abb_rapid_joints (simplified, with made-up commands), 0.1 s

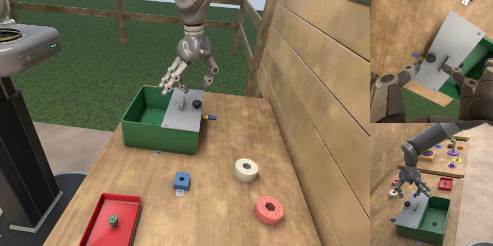R joints -39 45 -41 96 26 54 122, 664 104 211, 12 2 -99, -90 -43 -12, 54, tips 0 -40 176, 30 123 158, 0 38 178, -30 121 160. Torso joints 883. Base. Camera 693 -637 565, -6 82 -58, 99 12 6
MoveAbsJ [-39.0,45.2,-40.5,96.1,25.5,53.6,122.1], v10, fine, tool0;
g_MoveTo 54.2;
Set_thumb [0.0,-39.6,175.7];
Set_index [30.3,123.2,158.2];
Set_middle [0.0,37.9,178.1];
Set_ring [-30.3,121.0,160.3];
Set_torso [882.9];
Set_base [0.0,0.0,0.0];

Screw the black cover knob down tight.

MoveAbsJ [-40.6,42.0,-41.3,100.0,27.4,49.4,122.4], v200, fine, tool0;
g_MoveTo 54.5;
Set_thumb [0.0,-40.5,175.6];
Set_index [30.3,124.2,157.1];
Set_middle [0.0,37.7,178.1];
Set_ring [-30.3,125.4,156.0];
